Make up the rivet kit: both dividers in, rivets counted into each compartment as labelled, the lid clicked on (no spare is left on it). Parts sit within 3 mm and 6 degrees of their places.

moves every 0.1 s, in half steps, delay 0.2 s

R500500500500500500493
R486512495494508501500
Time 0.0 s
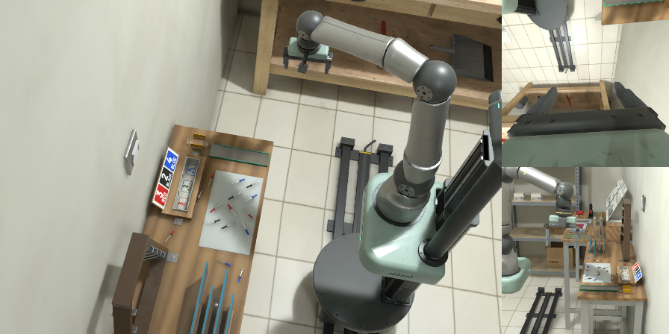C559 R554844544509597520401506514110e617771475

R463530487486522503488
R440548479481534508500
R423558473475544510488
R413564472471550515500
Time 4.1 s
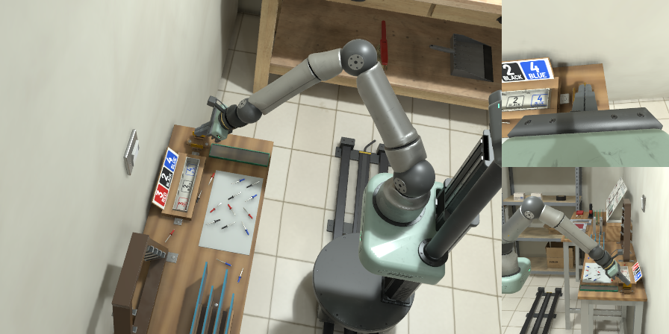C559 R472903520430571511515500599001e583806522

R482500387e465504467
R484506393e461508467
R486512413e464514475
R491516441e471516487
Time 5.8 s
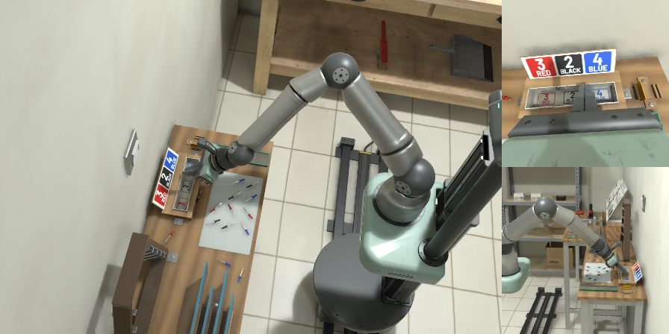C559 R466906485430571511515500599001e570809512

R500510500
R500512500
R500512500
R500510500
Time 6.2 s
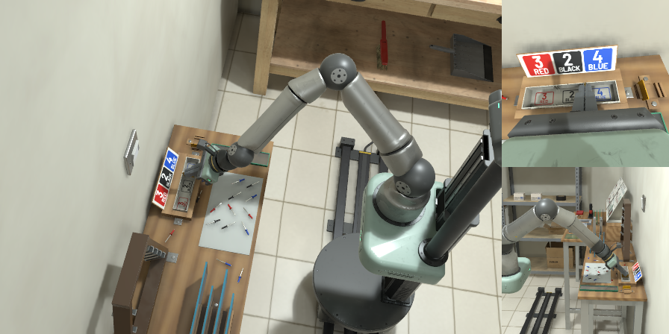C559 R466908485430571511515500599001e569810512

hold
hold
R500502500500500500511
hold
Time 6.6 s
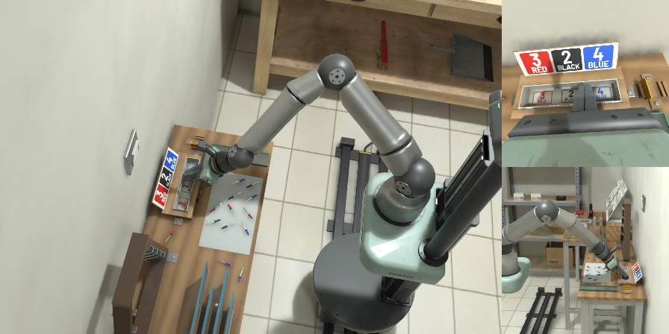C559 R466910485430571511515500599001e568811513

R500502500
hold
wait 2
R500482500
R501466506e518476494
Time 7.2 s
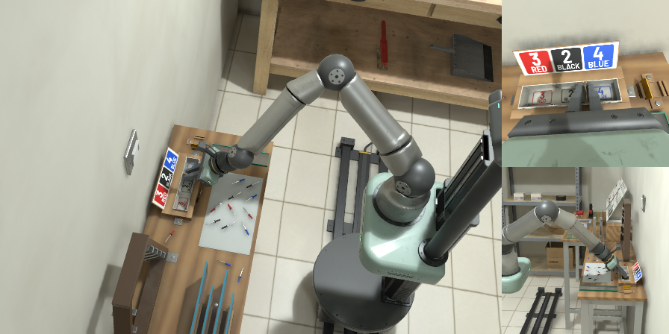C559 R466910485430571511515500599011e568812513

R505462536e531474505
R511470573500500500504e540474516
R515484601e543482528
R516498611e537494535
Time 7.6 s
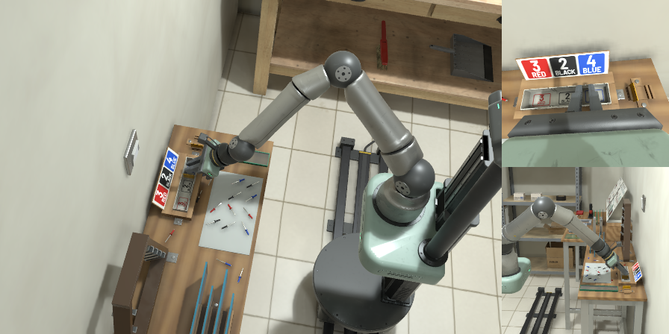C559 R467904491430571511515500599011e572808513

R515514593e525506534
R510520565e513514529
R505516532e506512518
R501506510e503504506
